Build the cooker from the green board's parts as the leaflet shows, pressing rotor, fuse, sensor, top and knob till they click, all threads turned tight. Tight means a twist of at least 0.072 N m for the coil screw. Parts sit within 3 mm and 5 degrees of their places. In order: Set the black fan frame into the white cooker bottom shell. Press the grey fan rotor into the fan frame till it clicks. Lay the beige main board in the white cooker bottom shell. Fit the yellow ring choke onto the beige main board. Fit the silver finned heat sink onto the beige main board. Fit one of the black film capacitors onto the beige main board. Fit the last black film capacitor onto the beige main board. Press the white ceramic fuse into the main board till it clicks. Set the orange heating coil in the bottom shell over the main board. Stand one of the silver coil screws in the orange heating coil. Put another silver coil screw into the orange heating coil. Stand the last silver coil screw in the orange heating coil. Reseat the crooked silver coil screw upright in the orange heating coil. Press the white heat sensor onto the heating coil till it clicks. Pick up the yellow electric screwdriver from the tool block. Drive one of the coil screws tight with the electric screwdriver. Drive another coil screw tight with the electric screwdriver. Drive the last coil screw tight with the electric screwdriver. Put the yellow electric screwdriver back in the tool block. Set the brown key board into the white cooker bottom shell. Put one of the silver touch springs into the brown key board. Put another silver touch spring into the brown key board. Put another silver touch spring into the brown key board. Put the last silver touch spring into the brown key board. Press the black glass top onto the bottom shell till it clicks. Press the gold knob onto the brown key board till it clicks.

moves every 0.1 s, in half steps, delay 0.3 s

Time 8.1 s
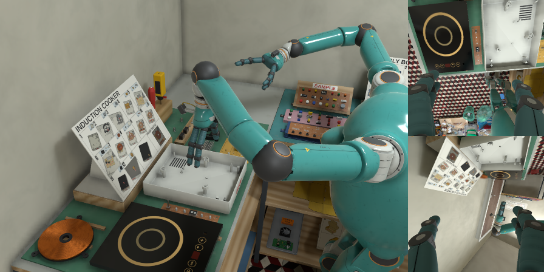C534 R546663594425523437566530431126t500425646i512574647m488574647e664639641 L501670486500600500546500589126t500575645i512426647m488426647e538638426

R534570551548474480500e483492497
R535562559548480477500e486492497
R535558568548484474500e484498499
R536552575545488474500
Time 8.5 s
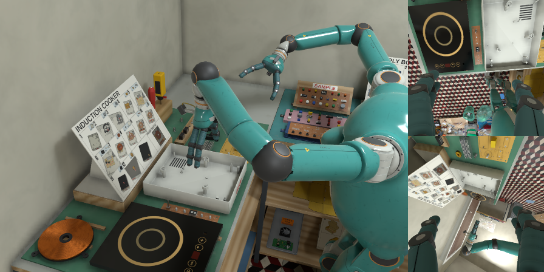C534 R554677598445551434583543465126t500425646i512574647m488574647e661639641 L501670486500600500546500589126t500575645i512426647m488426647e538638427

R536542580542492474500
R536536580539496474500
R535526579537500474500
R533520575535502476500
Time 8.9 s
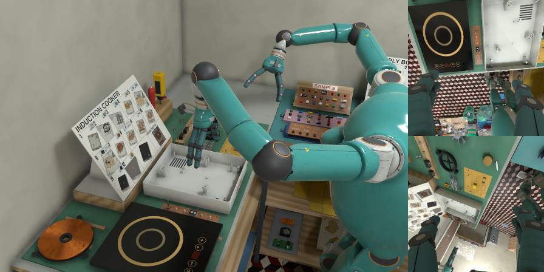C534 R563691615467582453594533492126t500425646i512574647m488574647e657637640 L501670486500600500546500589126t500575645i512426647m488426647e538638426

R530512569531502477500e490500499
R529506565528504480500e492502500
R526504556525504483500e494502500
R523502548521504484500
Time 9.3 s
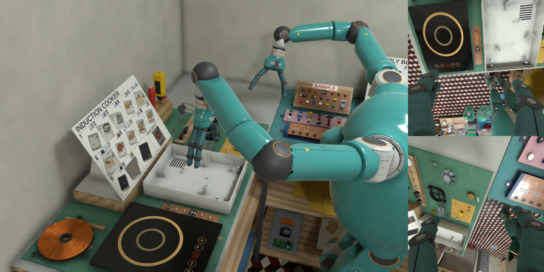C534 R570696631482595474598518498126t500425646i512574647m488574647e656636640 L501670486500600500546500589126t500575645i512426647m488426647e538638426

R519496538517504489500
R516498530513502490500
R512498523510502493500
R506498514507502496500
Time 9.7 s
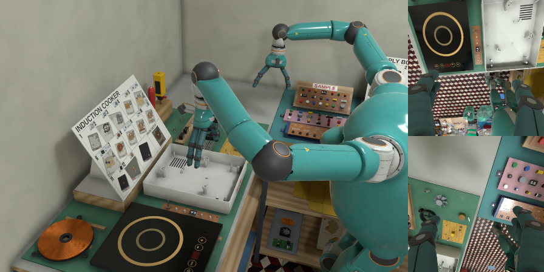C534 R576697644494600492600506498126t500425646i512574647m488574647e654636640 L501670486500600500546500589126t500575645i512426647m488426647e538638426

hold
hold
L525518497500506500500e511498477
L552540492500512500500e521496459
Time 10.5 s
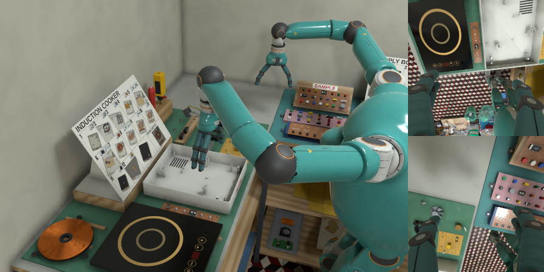C534 R578697649500600500600500496126t500425646i512574647m488574647e654636640 L507674485500600500550500587126t500575645i512426647m488426647e540637422

L578558489501518499500
L562546491500514497500
L541532493499508499500
L524520496500504500500
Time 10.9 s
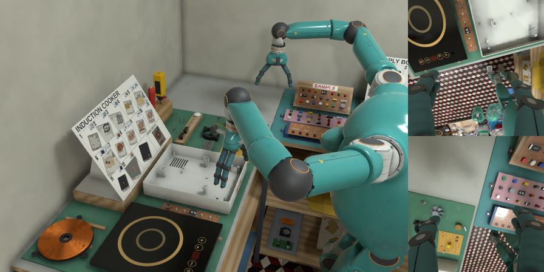C534 R578696649500600500600500496126t500425646i512574647m488574647e654636640 L528690482500600500563500578126t500575645i512426647m488426647e547640410

L510508498
hold
hold
L500500500 B502502502
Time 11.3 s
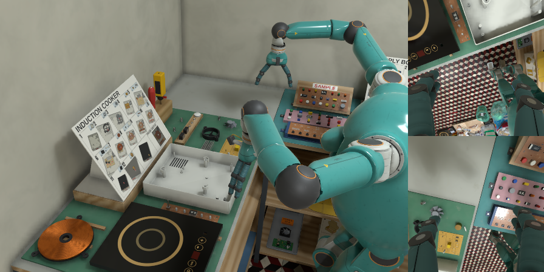C534 R578696649500600500600500496126t500425646i512574647m488574647e654636640 L536696481500600500567500574126t500575645i512426647m488426647e549640407

B507507508
B514514517
B521522525
B526528531
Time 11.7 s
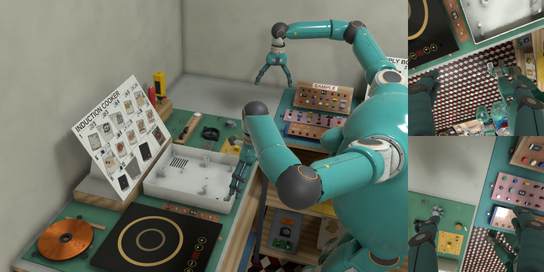C534 R578696649500600500600500496126t500425646i512574647m488574647e653636640 L536696480500600500567500575126t500575645i512426647m488426647e549641407

B530532536
B531534538
B531534538
B529531535
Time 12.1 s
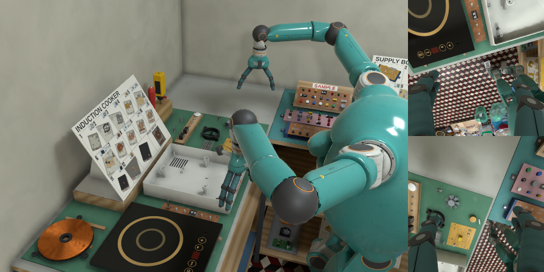C534 R553696638500600500600500504126t500425646i512574647m488574647e633636636 L525696467500600500561500580126t500575645i512426647m488426647e545641397

B525527531
B520521525
L504498502500502500500 B514514517
B506506508
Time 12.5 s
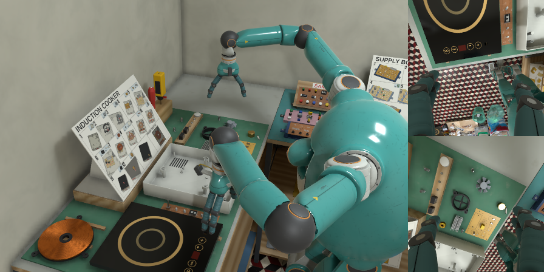C534 R521696620500600500599500515126t500425646i512574647m488574647e601636627 L511697447500600500551500586126t500575645i512426647m488426647e540640379

L505498504
hold
hold
hold
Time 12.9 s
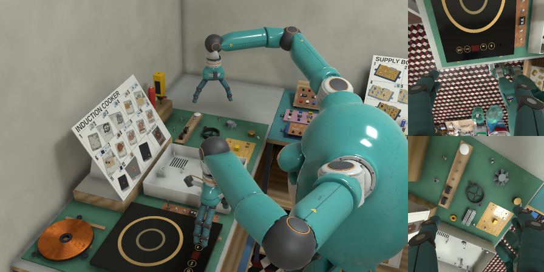C534 R509696612500600501598500519126t500425646i512574647m488574647e585636621 L507697438500600501548499588126t500575645i512426647m488426647e538641370

hold
hold
hold
R499532491500476500500t500502500i500498500m500498500
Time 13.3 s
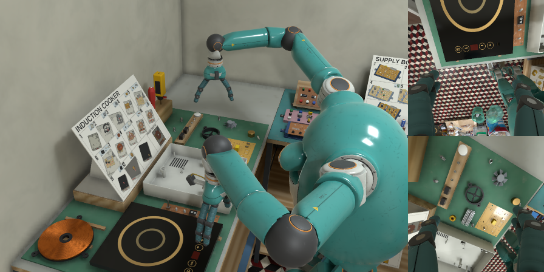C534 R510696613500600500598500519126t500425646i512574647m488574647e586636621 L508696439500600500549500587126t500575645i512426647m488426647e538641371

R496566479500452500500t500511500i500489500m500489500
R494594471500432500500t500512500i500488500m500488500
R491604468500420500500t500511500i500489500m500489500
R494604468500422500500t500508499i500490499m500490499
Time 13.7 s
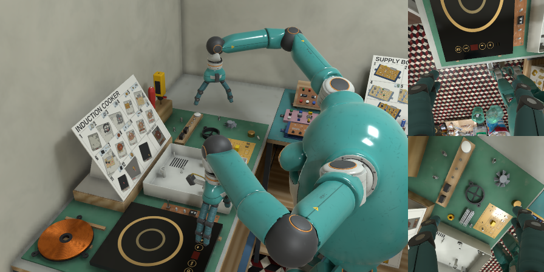C534 R510703611500600500593500536125t500428646i512570647m488570647e585638622 L508696439500600500548500587126t500575645i512426647m488426647e538641371

R495590473500432500500t500506500i500489500m500489500
R497564483500460500500t500505500i500489500m500489500
R499542494500486500500t500506500i500488500m500488500
R500520500t500507500i500489500m500489500e496498498
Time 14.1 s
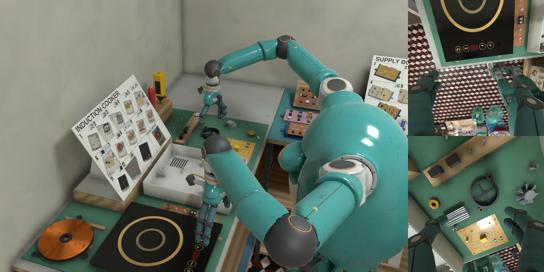C534 R509722605500600500565500576100t500440646i512557647m488557647e581645622 L508696439500600500548500587126t500575645i512426647m488426647e538641371

R500508500t500508500i500489500m500489500e499496498
Rt500508500i500488500m500488500
R500502500500500500500t500509500i500488500m500488500
R500502500t500509500i500488500m500488500
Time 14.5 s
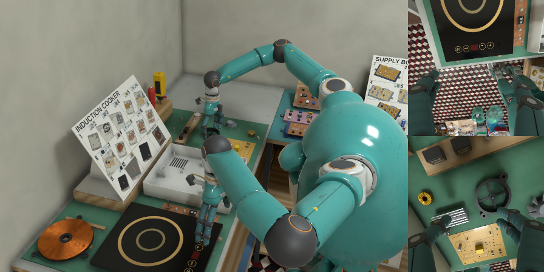C534 R509730604501600500555500583079t500447646i512544647m488544647e578648621 L508696439500600500548500587126t500575645i512426647m488426647e538641371

Rt500509500i500488500m500488500
Rt500511500i500488500m500488500
Rt500512500i500494500m500494500
Rt500512500i500495500m500495500
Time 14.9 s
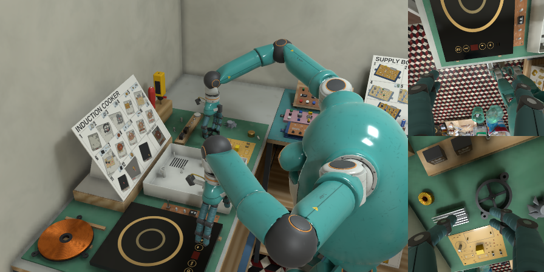C534 R509731603500600500555500583056t500457646i512531647m488531647e578648621 L508696439500600500548500587126t500575645i512426647m488426647e538640371

Rt500513500
Rt500505499i500494499m500494499
Rt500516494i500486495m500486495
R498500501t500505499i500497499m500497499
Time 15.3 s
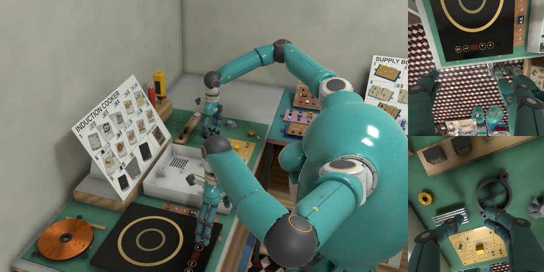C534 R509731603500600500555500583034t500471646i512522647m488522647e578648621 L508696439500600500548500587126t500575645i512426647m488426647e538640371

R484512512500504500500t500501501i500504501m500504501
R471524525499506503500
R471530525499506503500
R480530517500504500500
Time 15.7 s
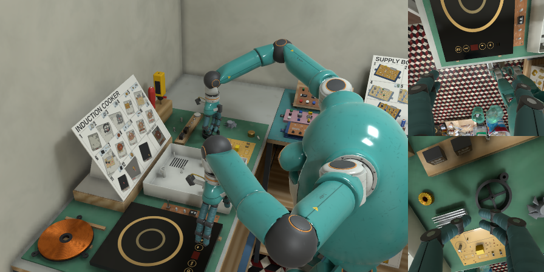C534 R507731604500600500556500583017t500481644i512515645m488515645e577649621 L508696439500600500548500587126t500575645i512426647m488426647e538640371

R490530506
R497526502
R500516500
hold
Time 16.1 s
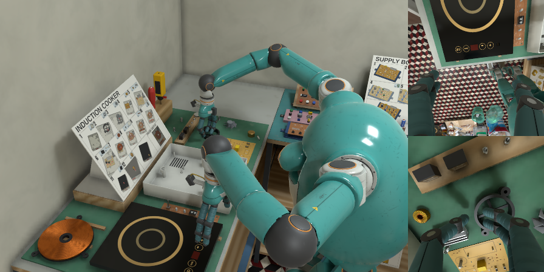C534 R503737608500600500559500581024t500479645i512520647m488520647e574653620 L508696439500600500548500587126t500575645i512426647m488426647e538640371

hold
hold
Rt500505500i500495500m500495500
hold
Rt500505500i500495500m500495500
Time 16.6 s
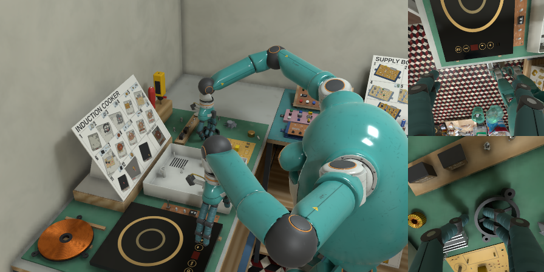C534 R503740608500600500559500581024t500479646i512520647m488520647e573655619 L508696439500600500548500587126t500575645i512426647m488426647e538640371

Rt500505500i500495500m500495500
Rt500505500i500495500m500495500
Rt500505500i500495500m500495500
Rt500505500i500495500m500495500
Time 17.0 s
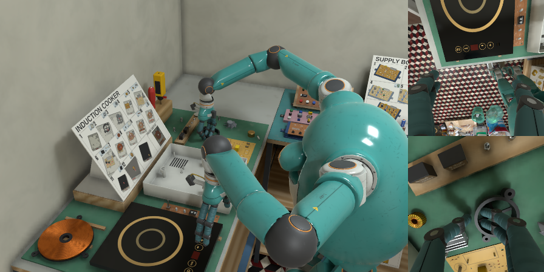C534 R503740608500600500559500581013t500484646i512515647m488515647e573655619 L508696439500600500548500587126t500575645i512426647m488426647e538640371

Rt500505500i500494500m500495500
Rt500500499i500500499m500497500
Rt500506497i500495498m500496498
Rt500512494i500491495m500491495
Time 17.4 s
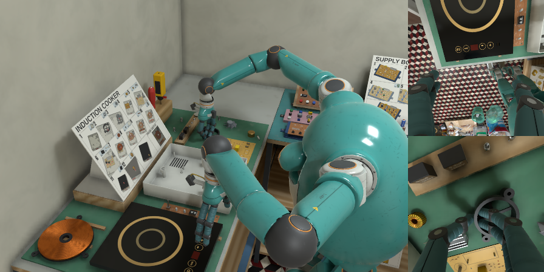C534 R503740608500600500559500581005t500489646i512511647m488510647e573654619 L508696439500600500548500587126t500575645i512426647m488426647e538640371

Rt500517492i500487494m500488494
R500486500
R500458500
R500426500
R499406498t500510495i500492497m500491496
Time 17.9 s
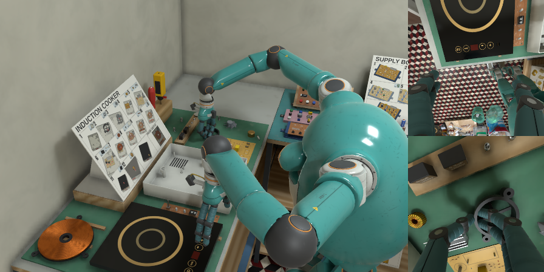C534 R503740608500600500559500581002t500490645i512510646m488509646e573655619 L508696439500600500548500587126t500575645i512426647m488426647e538640371

R493402485t500511495
R480408465500502500500t500512494i500490496m500490495e486460485
R467428443502504499500t500514494i500489496m500488495
R455456424t500514493i500488495
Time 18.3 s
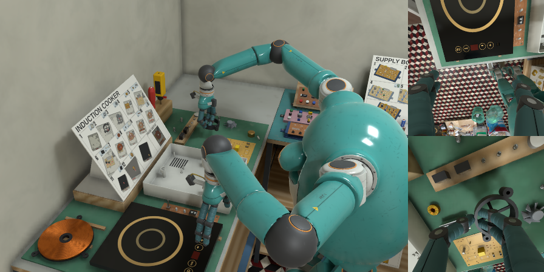C534 R502723608499600500559501581002t500490645i512510646m488510646e575649620 L508696439500600500548500587126t500575645i512426647m488426647e538640371

R448478410501502497500
R446486406501504497500
R446486406502504499500t500512494i500490496m500488495
R449486407502504499500t500509496i500492497m500491496
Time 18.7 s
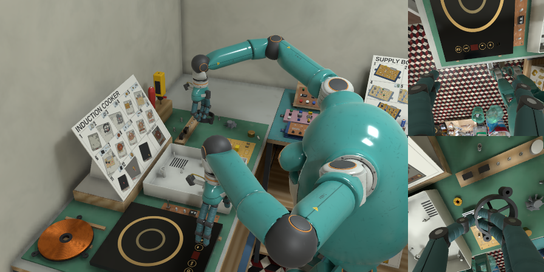C534 R495710594500600501560500580002t500491645i512510646m488510646e569643615 L508696439500600500548500587126t500575645i512426647m488426647e538641371

R447486408502504499500e438494431
R447488408502504499500e438494423
R449494411500504500500
R454508420500504500500
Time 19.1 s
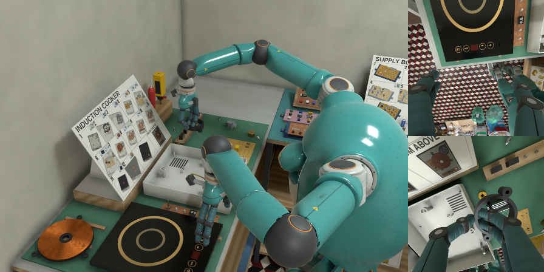C534 R484707574501600502563498578002t500491645i512510647m488510646e555643603 L508696439500600500548500587126t500575645i512426647m488426647e538640371

R463524438
R476544461
R488558481
R496564493500502500500
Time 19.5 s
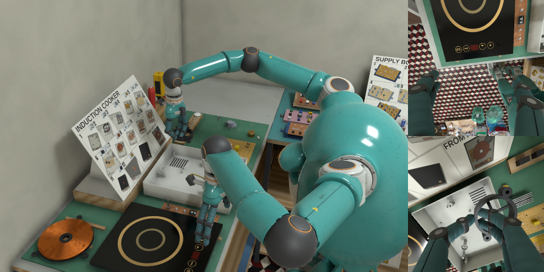C534 R474707556502600502565497576002t500491645i512510647m488510646e542643586 L508696439500600500548500587126t500575645i512426647m488426647e538641371

R500562500
R500560500
R500548500
R500530500
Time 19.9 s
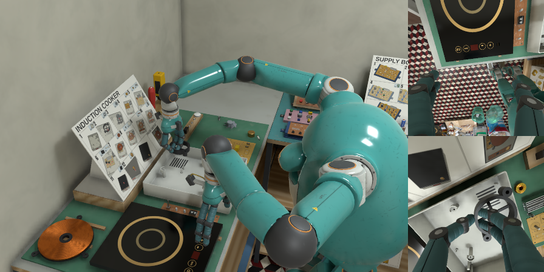C534 R471720552502600503565497576002t500491645i512510647m488510647e538650581 L508696439500600500549500587126t500575645i512426647m488426647e538641371

R500514500
R500506500
hold
R500502500
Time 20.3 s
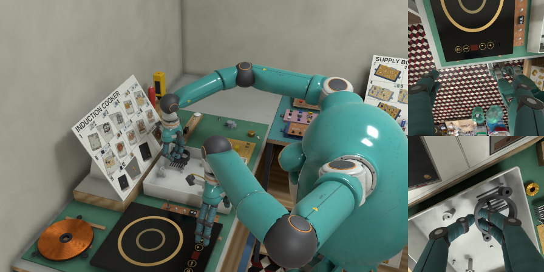C534 R471728552502600503565497576002t500491645i512510647m488510647e538655580 L508696439500600500548500587126t500575645i512426647m488426647e538641371

hold
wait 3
R498500501502500499500
R496500505503502498500
R494500509504504495500
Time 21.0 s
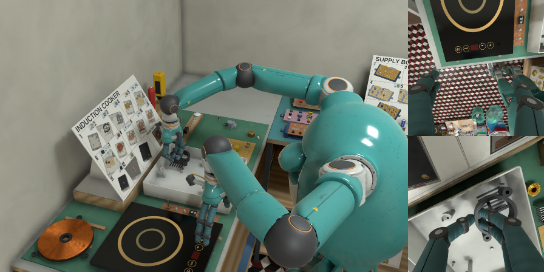C534 R471729552502600503565497576002t500491645i512510647m488510647e538656580 L508696439500600500548500587126t500575645i512426647m488426647e538641371

R493500511504504495500
R494500509506504494500
R494500509507504496500
R495502508505502497500
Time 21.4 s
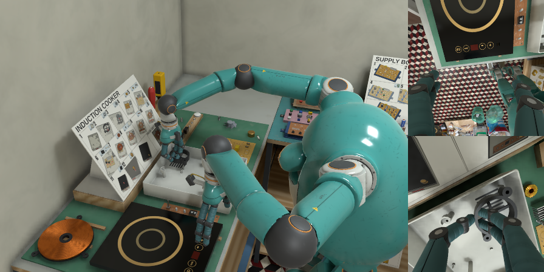C534 R470729553504600505567494574002t500491645i512510647m488510647e537656578 L508696439500600500548500587126t500575645i512426647m488426647e538641371

R499506506
R498510501
R499510498
R500510500
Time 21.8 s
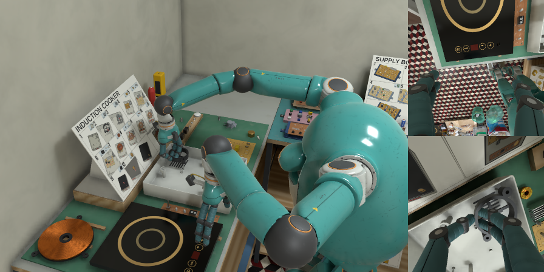C534 R469729555507599508568489573002t500491645i512510647m488510647e535657574 L508696439500600500548500587126t500575645i512426647m488426647e538641371

R500510500
R500512500
R500512500
R500510500
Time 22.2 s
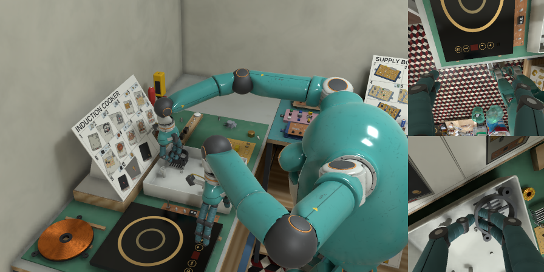C534 R469732555507599508568489573002t500491645i512510647m488510647e535659574 L508696439500600500549500587126t500575645i512426647m488426647e538641371

R500510500
R500510500i500491496m500490495
R500510500
R500510500
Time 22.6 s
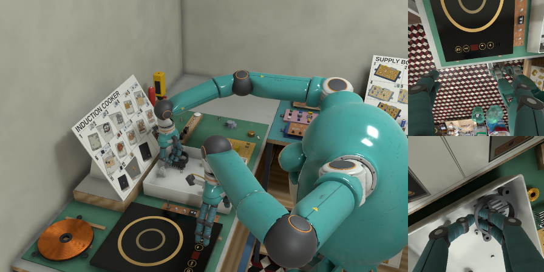C534 R469734555507599508568489573002t500491645i512510647m488510647e535660573 L508696439500600500548500587126t500575645i512426647m488426647e538641371

R500510500
R500510500
R500510500
R500510500
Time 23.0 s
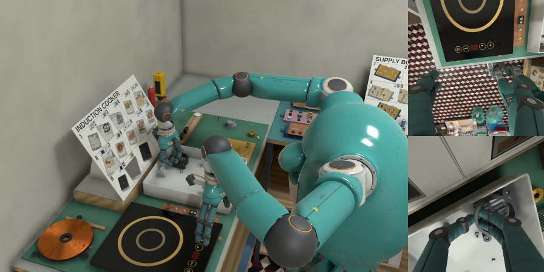C534 R469736555507599508568489573002t500490645i512510646m488510646e535662573 L508696439500600500548500587126t500575645i512426647m488426647e538641371

hold
Rt500510496i500490496m500489496
Rt500512495i500489495m500487495
R500500500t500513494i500488494m500486494
hold
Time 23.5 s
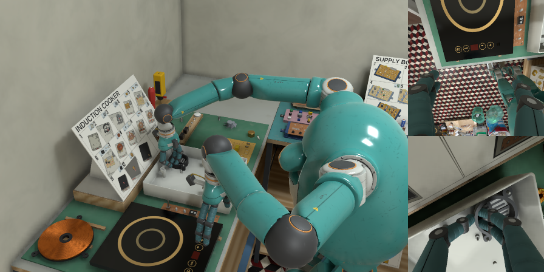C534 R469738555507599508568489573002t500491645i512510646m488510646e535663572 L508696439500600500548500587126t500575645i512426647m488426647e538641371

Ri500488495
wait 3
Rt500511495i500490496m500488495
Rt500505498i500496498m500495498
Rt500499500i500501500m500501500
Rt500498500i500502500m500502500
Rt500497500i500503500m500503500
Rt500496500i500504500m500504500
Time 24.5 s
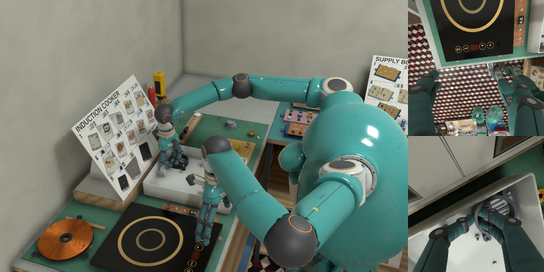C534 R469738555507599508568489573002t500490645i512510646m488510646e535663572 L508696439500600500548500587126t500575645i512426647m488426647e538641371

Rt500496500
hold
R502498499t500498500
R502476499t500498500i500501500m500501500
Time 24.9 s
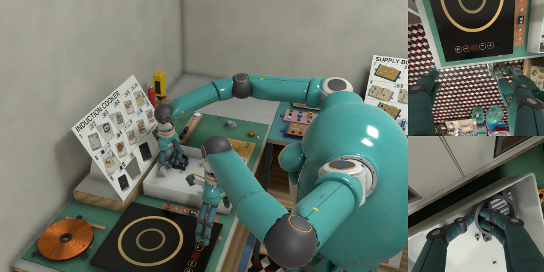C534 R469738555507599508568489573010t500487645i512514647m488514647e535663572 L508696439500600500548500587126t500575645i512426647m488426647e538641371

R501444502
R504416507
R511402514500502500500
R533426541498514501500
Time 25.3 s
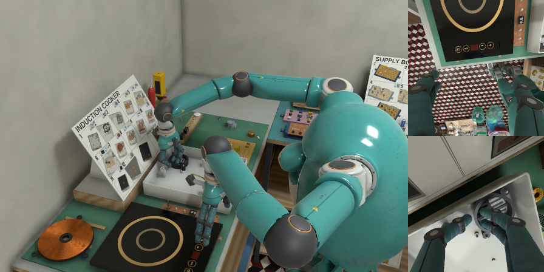C534 R469734555507599508568489573015t500484645i512515647m488516647e535662573 L508696439500600500548500587126t500575645i512426647m488426647e538641371

R557466573498526504500
R575496593498532504500
R576504594498532504500
R575508593499532503500
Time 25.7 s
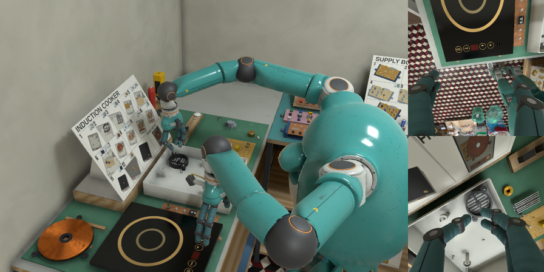C534 R474718561507599507573490568016t500483645i512516647m488516647e538650581 L508696439500600500548500587126t500575645i512426647m488426647e538641371

R575508593499532503500
R575508593498530504500e584484570
R576508594498530504500
R575506593498532504500
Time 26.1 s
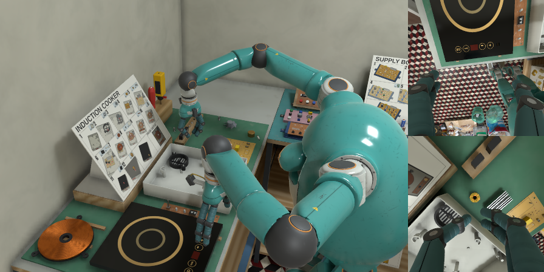C534 R490719581505600505587493549016t500483645i512516647m488516647e554646603 L508696439500600500548500587126t500575645i512426647m488426647e538641371

R575508593498532501500
R575508593498530501500
R575506593498530504500
R575506593498532504500
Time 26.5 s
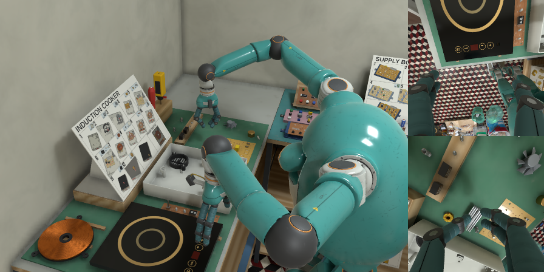C534 R506720602502600503596497527016t500483645i512516647m488516647e573644618 L508696439500600500548500587126t500575645i512426647m488426647e538641371

R572508592498532501500
R559520576498526501500
R544534555498518501500
R525536532500510500500
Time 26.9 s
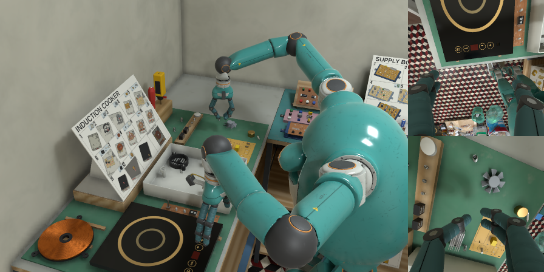C534 R522722622500600501600500504016t500483645i512516647m488516647e592643625 L508696439500600500548500587126t500575645i512426647m488426647e538641371

R507528512
R500518500
R499510498
hold
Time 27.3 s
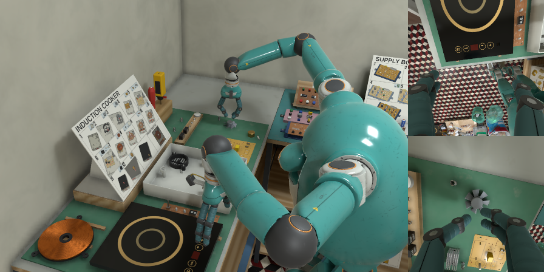C534 R530728632500600500600500492016t500483645i512516647m488516647e601644627 L508696439500600500548500587126t500575645i512426647m488426647e538641371

hold
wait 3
R501506509500494500500t500493501i500507500m500507500
R502512518500488500500t500490501i500510500m500510500
R503514519500488500500
